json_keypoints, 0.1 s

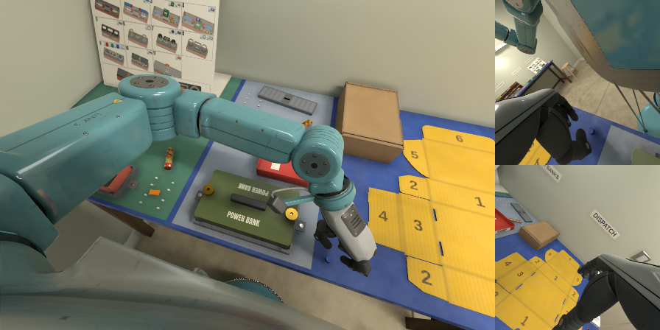R 314 -453 313, 0 0 -100, 100 0 0, 96, tips 15 -12 123, 21 106 124, 4 106 125. L 281 -116 40, -7 -6 -100, 48 87 -9, 10, tips 17 -30 106, 17 -65 108, 6 -43 74. Base. Head 18 57. Camera 158 22 470, 52 17 -84, 31 -95 0
{"right": {"points": [314.5, -453.2, 432.6, 256.4, -452.9, 312.7, 372.4, -453.0, 312.6], "thumb": [15.0, -12.0, 123.1], "index": [21.2, 105.6, 124.3], "middle": [4.0, 106.3, 125.3]}, "left": {"points": [290.1, -109.0, 159.8, 288.2, -103.2, 39.1, 273.9, -128.9, 41.6], "thumb": [17.4, -29.5, 106.5], "index": [17.4, -64.9, 108.1], "middle": [5.8, -43.2, 73.7]}, "base": [0.0, 0.0, 0.000], "head": [0.315, 0.994]}

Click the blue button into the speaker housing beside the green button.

{"left": {"points": [289.1, -109.3, 155.8, 287.3, -103.5, 35.1, 273.0, -129.1, 37.6], "thumb": [17.3, -28.7, 106.5], "index": [17.2, -65.2, 107.9], "middle": [5.7, -43.4, 74.0]}}
